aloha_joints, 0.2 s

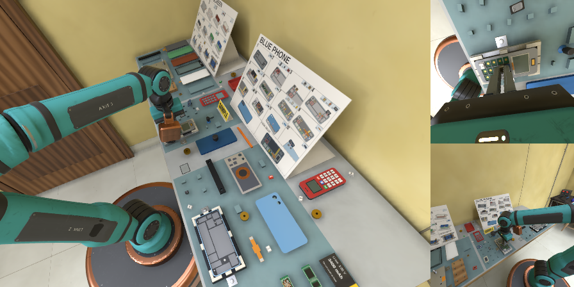R joints -60 -24 133 0 71 127, 230 292 43, 0 0 -100, 92 39 0, 8. Camera 496 -282 646, -13 62 -77, 99 2 -15
[-1.044, -0.413, 2.316, 0.002, 1.235, 2.214, 0.07]

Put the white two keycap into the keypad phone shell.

[-1.044, -0.414, 2.316, 0.003, 1.237, 2.214, 0.10]
